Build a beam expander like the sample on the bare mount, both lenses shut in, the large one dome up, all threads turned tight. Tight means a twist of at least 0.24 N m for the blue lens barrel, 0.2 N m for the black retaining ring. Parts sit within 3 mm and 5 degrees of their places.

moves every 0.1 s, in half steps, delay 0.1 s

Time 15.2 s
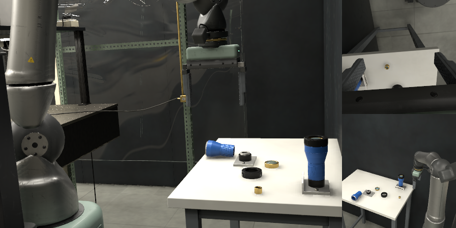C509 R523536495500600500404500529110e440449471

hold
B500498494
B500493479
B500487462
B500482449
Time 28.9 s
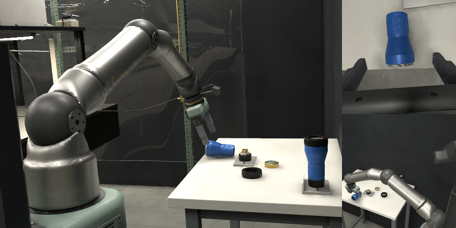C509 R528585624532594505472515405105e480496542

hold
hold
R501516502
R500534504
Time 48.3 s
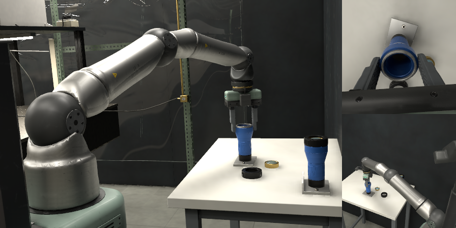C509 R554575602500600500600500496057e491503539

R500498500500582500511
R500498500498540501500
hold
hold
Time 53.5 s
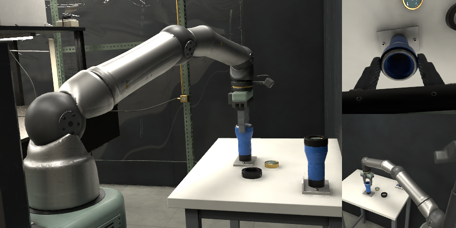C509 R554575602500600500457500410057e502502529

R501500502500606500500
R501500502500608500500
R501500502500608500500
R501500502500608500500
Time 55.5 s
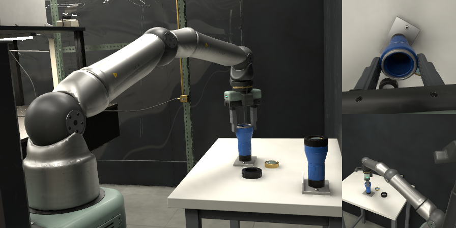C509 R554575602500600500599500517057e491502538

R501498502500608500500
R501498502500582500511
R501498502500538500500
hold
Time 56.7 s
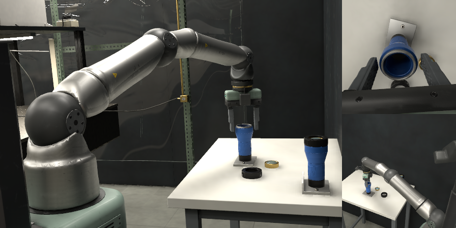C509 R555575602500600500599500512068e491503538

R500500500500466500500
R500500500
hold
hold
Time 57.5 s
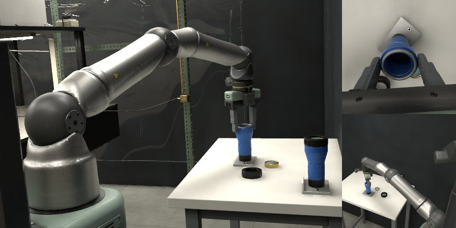C509 R554575602500600500590500543058e492502538

R500500500500522500500
R500500500500564500500
R500500500500592500490
R500500500500602500500
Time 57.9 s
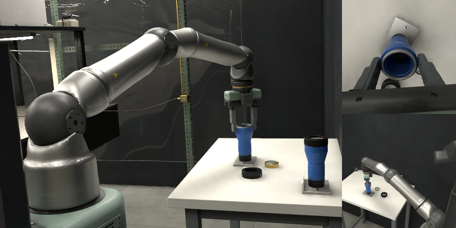C509 R554575602500600500599500513058e492502538

R501500502500580500500
R500500500500538500500
R500500500500512500500
R500500500498504501490
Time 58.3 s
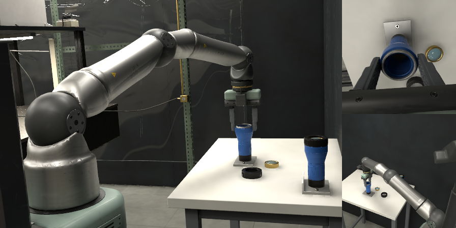C509 R554575602500600500595500470057e490503539

hold
hold
hold
R500500500500502500519
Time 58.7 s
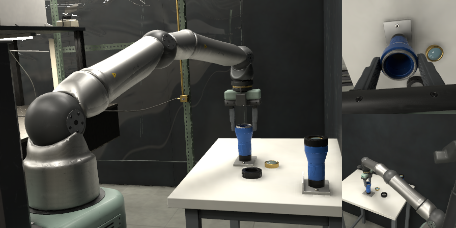C509 R554575602500600500595500470057e491504539

hold
hold
hold
R500486500502500499500
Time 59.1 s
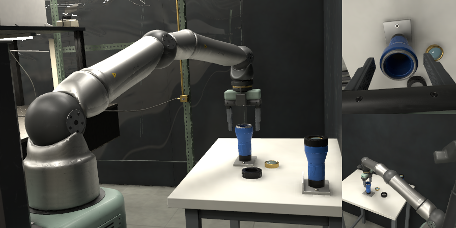C509 R554575602500600500595500469076e491504539

R500462500502496499500
R512450488502488499506
R535458469504478500500
R556480450506474499512
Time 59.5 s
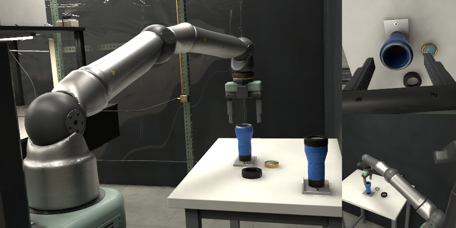C509 R556567600501600501597500475082e491500538

R566508439506472499500
R564542443505472501504
R552570455505472501500
R533588473504472500500
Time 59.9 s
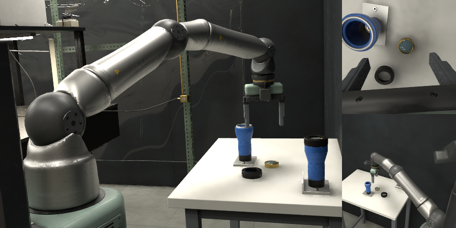C509 R570572588500600506600501496094e498498531

R513594490506474499500
R503586498504480500500
R501562497503486501500
R500538500502492499500
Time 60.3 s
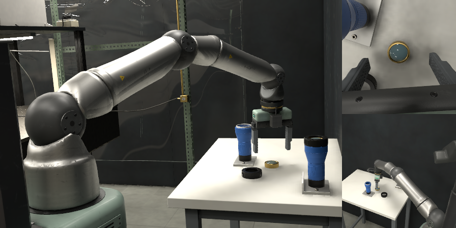C509 R573591586498600509599501514094e503505530

hold
hold
hold
R500500500
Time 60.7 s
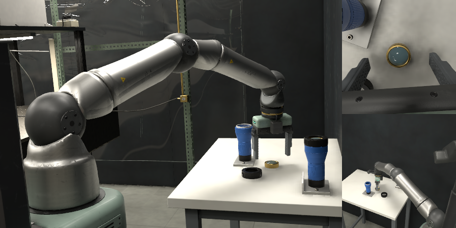C509 R573594586499600510599500516094e504507530

R498508501
R498522501
R500530500
R500528500
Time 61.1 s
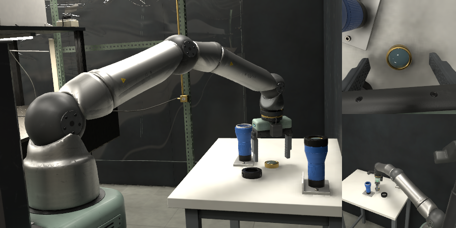C509 R573597586499600509599500516094e504508530

R499520498
hold
hold
hold
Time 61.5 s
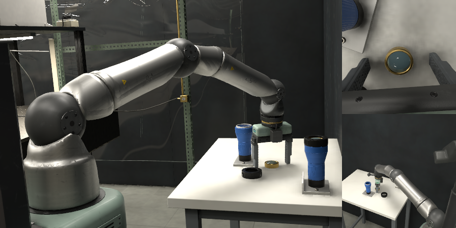C509 R573600585499600509599500516094e504510531

R500500500500500500460
R500500500500500500460
R500500500500500500460
R500500500500500500460
R500500500501500502490
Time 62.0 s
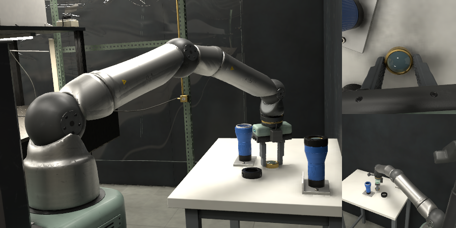C509 R573600585499600510599500516043e504510531

R500500500501500502490
R500486500500498500490
R500462500
R500434500500496500500
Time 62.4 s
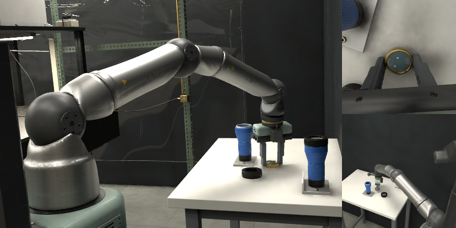C509 R573599586498599510599500517043e504509530

R500412500500494500500
R497398502500494500500
R492394507500494500500
R477408521498492501500
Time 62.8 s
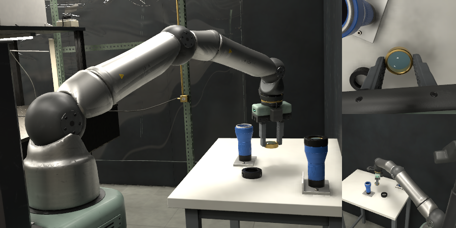C509 R572581586498599510598500520043e502500528

R455428541498492501500
R436452557499492498500
R429472564499492498500
R441496554500494500500
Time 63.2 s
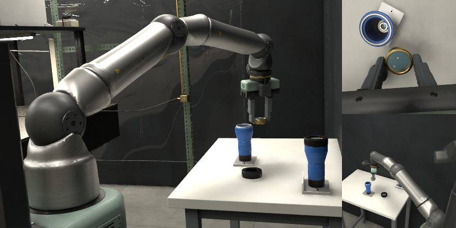C509 R563565594498600509597500526043e496494530

R466516532501496502500
R485520514
R496512505
hold
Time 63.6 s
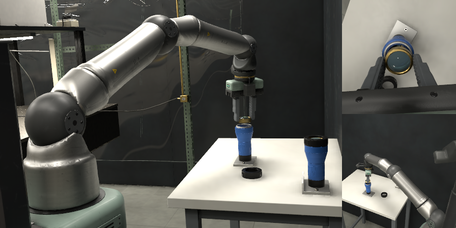C509 R555567602497600509596500529043e492495534

hold
R499506498
R499510498500502500500
R500510500500512500500
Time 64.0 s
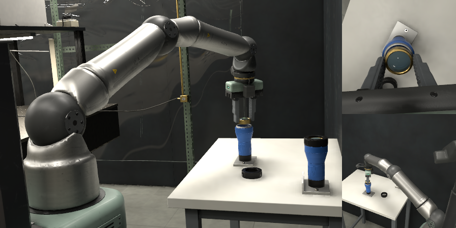C509 R555567602497600509596500529043e492495534

R500506500500524500500
R500504500500528500500
R500504500499530498500
R500504500499530498500
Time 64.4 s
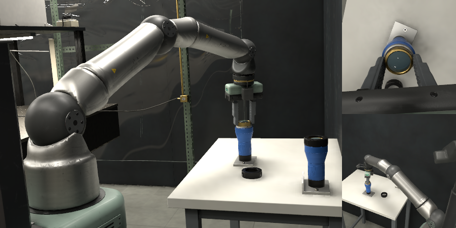C509 R554569602498600510599500515043e491495535

R500504500500528500500
R500504500500528500500
R500504500500528500500
R500504500500518500500
